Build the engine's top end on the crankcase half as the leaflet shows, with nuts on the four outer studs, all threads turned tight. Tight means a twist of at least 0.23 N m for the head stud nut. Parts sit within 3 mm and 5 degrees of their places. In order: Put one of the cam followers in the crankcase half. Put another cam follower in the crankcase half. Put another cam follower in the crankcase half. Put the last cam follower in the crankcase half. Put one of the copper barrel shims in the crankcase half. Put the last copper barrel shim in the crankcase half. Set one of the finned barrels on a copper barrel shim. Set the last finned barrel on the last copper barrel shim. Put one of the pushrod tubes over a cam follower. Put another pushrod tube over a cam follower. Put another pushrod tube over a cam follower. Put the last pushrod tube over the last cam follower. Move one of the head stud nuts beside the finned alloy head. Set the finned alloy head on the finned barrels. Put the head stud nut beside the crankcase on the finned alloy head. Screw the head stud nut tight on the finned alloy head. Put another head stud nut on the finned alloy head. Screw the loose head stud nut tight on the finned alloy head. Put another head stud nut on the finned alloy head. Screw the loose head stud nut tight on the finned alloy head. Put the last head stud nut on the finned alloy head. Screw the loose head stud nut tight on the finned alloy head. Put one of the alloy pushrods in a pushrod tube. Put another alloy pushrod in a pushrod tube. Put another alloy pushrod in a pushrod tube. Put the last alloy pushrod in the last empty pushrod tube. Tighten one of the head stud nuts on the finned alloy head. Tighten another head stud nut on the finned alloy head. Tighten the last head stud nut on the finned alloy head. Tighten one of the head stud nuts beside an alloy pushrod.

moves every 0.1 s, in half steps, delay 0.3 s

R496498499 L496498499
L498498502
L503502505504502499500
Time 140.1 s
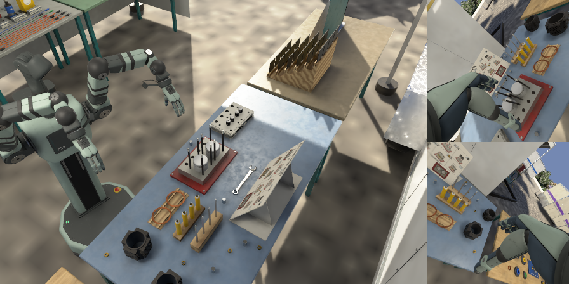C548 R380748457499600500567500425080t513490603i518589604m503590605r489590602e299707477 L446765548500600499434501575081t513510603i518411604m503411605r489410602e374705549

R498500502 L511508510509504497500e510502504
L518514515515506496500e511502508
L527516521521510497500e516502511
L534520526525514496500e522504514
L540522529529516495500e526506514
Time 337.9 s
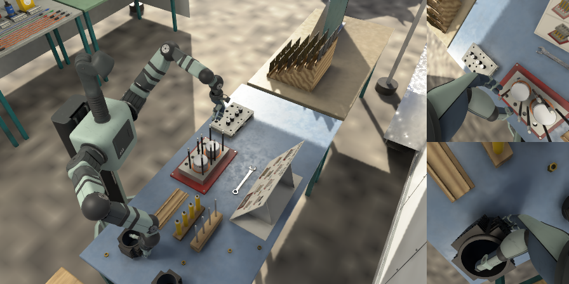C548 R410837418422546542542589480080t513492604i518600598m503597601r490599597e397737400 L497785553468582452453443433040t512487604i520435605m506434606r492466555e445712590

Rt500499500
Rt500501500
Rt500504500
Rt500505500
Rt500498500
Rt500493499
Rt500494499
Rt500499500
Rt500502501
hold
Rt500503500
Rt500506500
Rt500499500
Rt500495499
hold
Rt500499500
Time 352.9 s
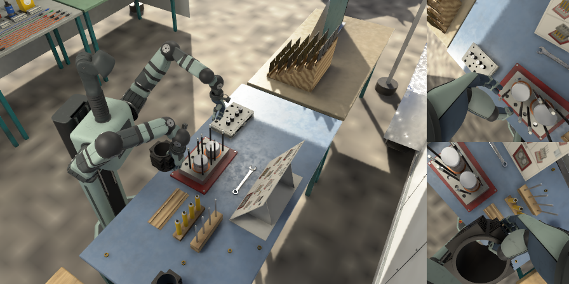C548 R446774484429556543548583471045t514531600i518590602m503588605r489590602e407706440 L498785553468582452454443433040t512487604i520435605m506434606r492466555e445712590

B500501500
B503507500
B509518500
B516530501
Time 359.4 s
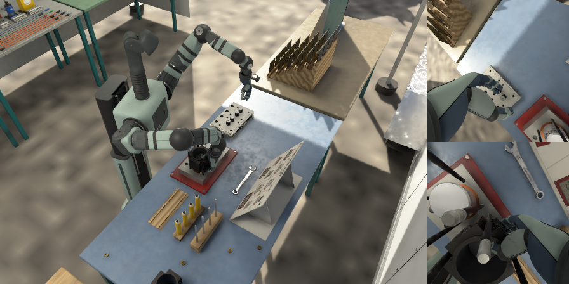C548 R482825520429557542549582472044t514531600i518590602m503587605r489589602e463732470 L534785590468582452454443432040t512487604i520435605m506434606r492466555e481712627

Rt500499500i500501500m500501500r500501500
R494500499i500501500m500502500r500502500
Rt500499500i500501500r500501500
Rt500499500m500501500
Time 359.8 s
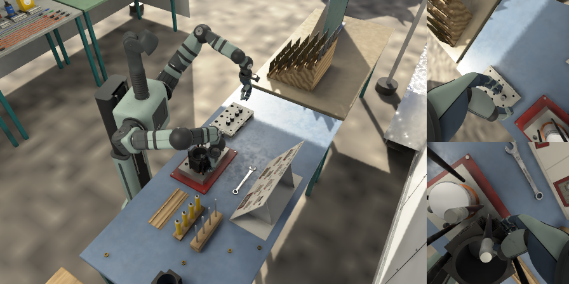C548 R481825520429558541551582472046t514531600i518591602m503587605r489590602e463732470 L534785590468582452454443432040t512487604i520435605m506434606r492466555e481712627

Rt500497500i500502500m500501500
Rt499488502i500501500m500501500
Rt499476503i500499501
Rt499471504i500496502
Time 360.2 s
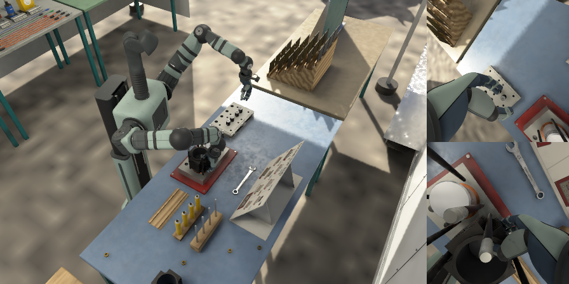C548 R481825520429557541550582473051t514528601i518594602m503590605r489591602e463732470 L534785590468582452454443432040t512487604i520435605m506434606r492466555e481712627

Rt499473501i500495502
Rt500482499i500494502
Ri500493502
Rt500496499i500494502
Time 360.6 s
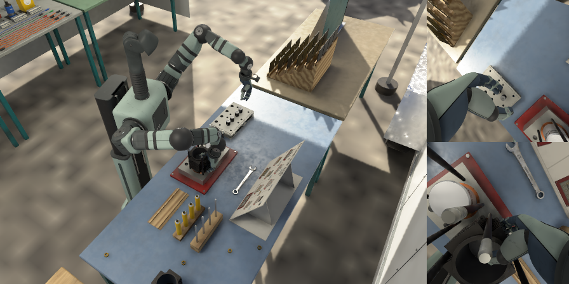C548 R481825520429557541550582473080t513499605i518594602m503590605r489591602e463732470 L534785590468582452454443432040t512487604i520435605m506434606r492466555e481712627

Ri500494503
Rt500499500i500494503 L496498499
Ri500493503
Ri499492503
Ri499491503
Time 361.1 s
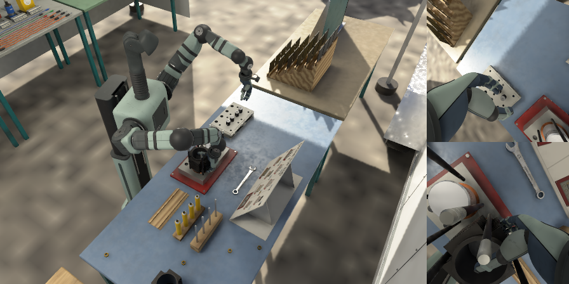C548 R481825520429556541549583473080t513490603i518592603m503590605r489591602e463733470 L534785590468582452454443432040t512487604i520435605m506434606r492466555e481712627

hold
Ri500491503
hold
Ri500490503
hold
Ri499490503
R494496501
R503494496
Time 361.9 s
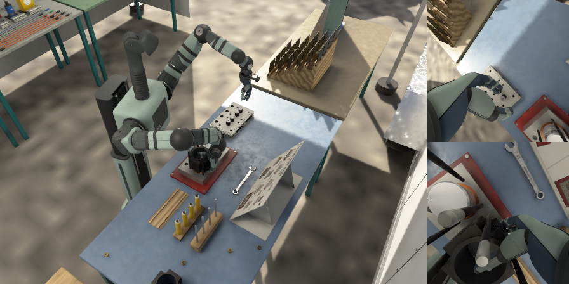C548 R482825520429557541550582472080t513490603i518590604m503590605r489591602e463733470 L534785590468582452454443432040t512487604i520435605m506434606r492466555e481712627

R510488491i499490503
R508476491
R505464495i500492502e492488497
R500458498
R496462499i500496501
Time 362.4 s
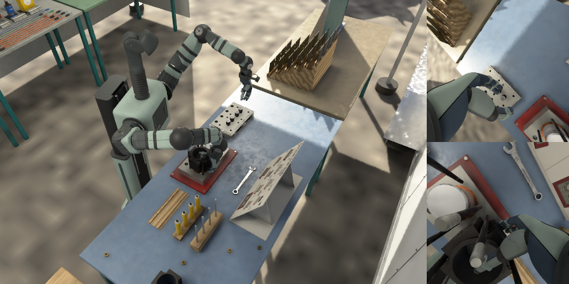C548 R484823519429556541549583473080t513490603i517588605m503590605r489591602e462731470 L534785590468582452454443432040t512487604i520435605m506434606r492466555e481712627

R496476499i500497500
Ri500498500
hold
Ri500497501
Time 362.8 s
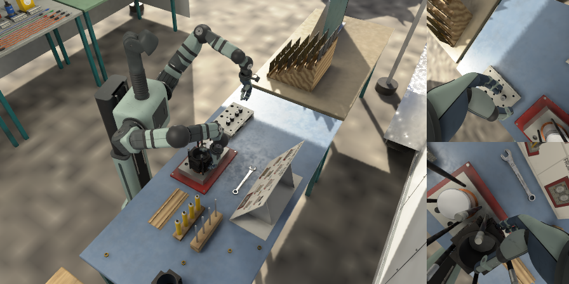C548 R484816518429557541550582473080t513490603i517585605m503590605r489591602e460728470 L534785590468582452454443432040t512487604i520435605m506434606r492466555e481712627

R496496499i500496501
R496474499i501495501
R496450499
R496438499i500494502
R494436497i500493502
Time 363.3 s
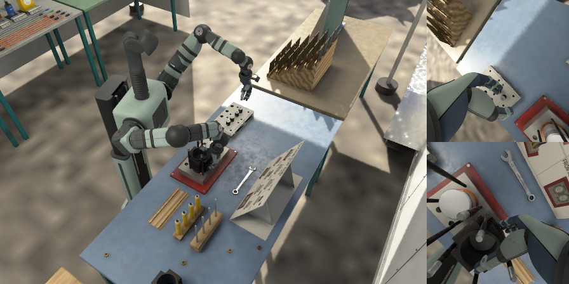C548 R484813518429557541550582473080t513490603i517584605m503590605r489591602e459726470 L534785590468582452454443432040t512487604i520435605m506434606r492466555e481712627

R493444483500496502500i500494501
R490458462500492502500i500506498
R485474433502484500500i500511497
R479486407500476500500i500510498
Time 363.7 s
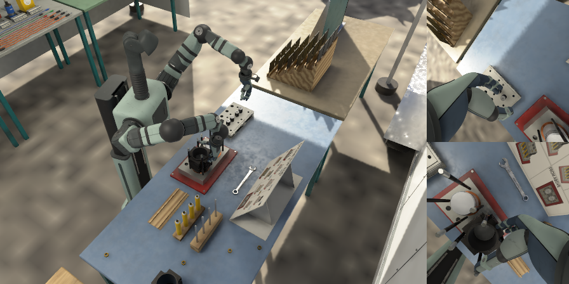C548 R483800517428557540550582473080t513490603i518577607m503590605r489591602e454718470 L534785590468582452454443432040t512487604i520435605m506434606r492466555e481712627

R476490399500472500500
R474490398500472500500
R474490400498474500500
R474490398498474500500
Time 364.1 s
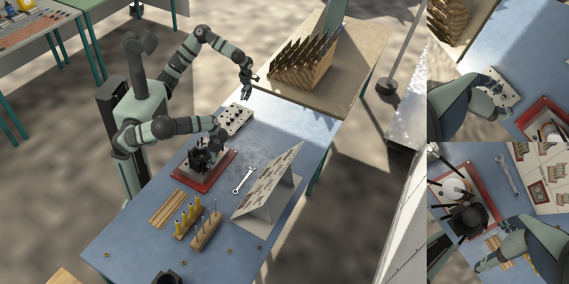C548 R480796498422556529553583482080t513490603i518589604m503590605r489591602e447713466 L534785590468582452454443432040t512487604i520435605m506434606r492466555e481712627

R474490398500472500500e486490498
R474490400500472502500e490492498
R474492398498472502500
R474490398498472500500
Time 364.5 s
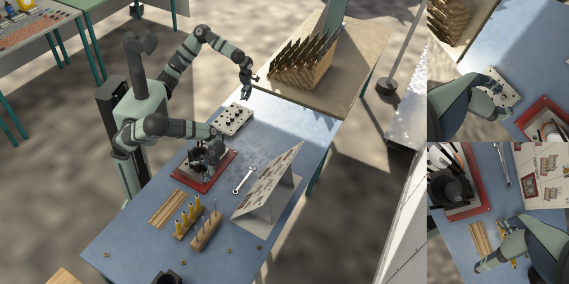C548 R474794476418556513556583493080t513490603i518589604m503590605r489591602e441709465 L534785590468582452454443432040t512487604i520435605m506434606r492466555e481712627

R474488400500472500500
R474490400500474500500
R474490400498474500500
R474490400498472500500
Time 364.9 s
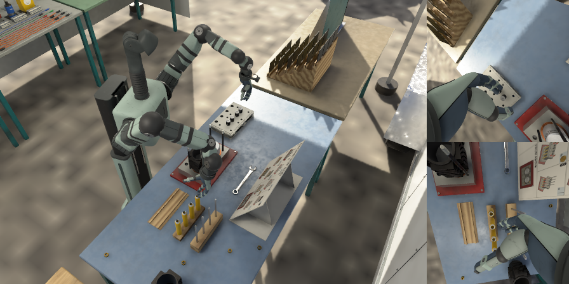C548 R469792453417556496556583505080t513490603i518589604m503590605r489591602e439707465 L534785590468582452454443432040t512487604i520435605m506434606r492466555e481712627

R474490400500472502500
R474490400500472502500
R474488400498472500500
R472488400498472500500
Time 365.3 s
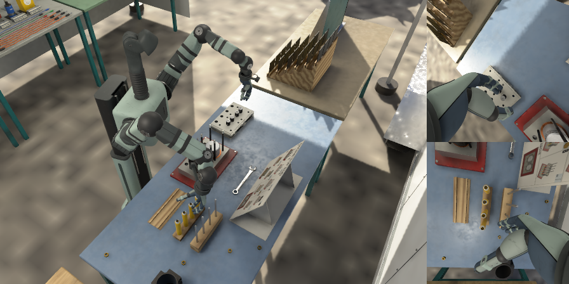C548 R464791430420556480554583516080t513490603i518589604m503590605r489591602e439707465 L534785590468582452454443432040t512487604i520435605m506434606r492466555e481712627

R472492402500472500500
R472498402500472500500
R473510404498470502500
R475526409498466502500e501536460
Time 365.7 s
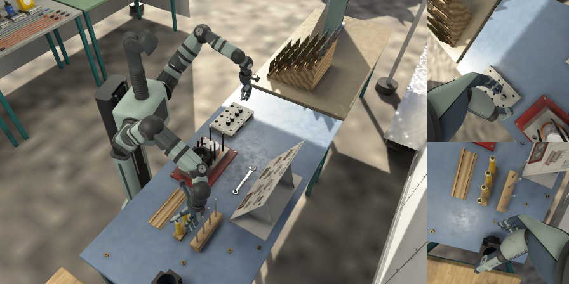C548 R459789407426556463550583527080t513490603i518589604m503590605r489591602e440710461 L534785590468582452454443432040t512487604i520435605m506434606r492466555e481712627

R476548423500464500500
R478566438500464500500
R483578457498466500500
R486586475498470500500
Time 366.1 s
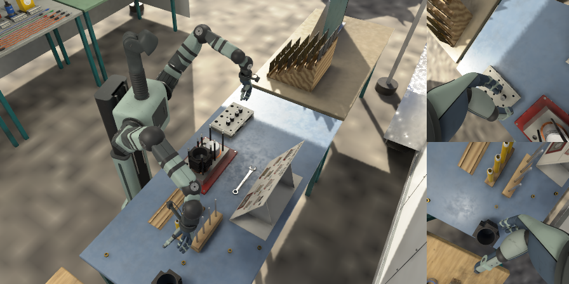C548 R454795387437556446541583538080t513490603i518589604m503590605r489591602e439717453 L534785590468582452454443432040t512487604i520435605m506434606r492466555e481712627

R491572490500476500500
R496550499500484500500
R497524504
hold
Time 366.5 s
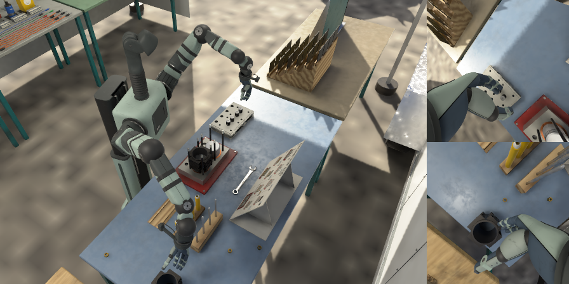C548 R452813379451556433531583546080t513490603i518589604m503590605r489591602e439724446 L534785590468582452454443432040t512487604i520435605m506434606r492466555e481712627

hold
hold
hold
hold
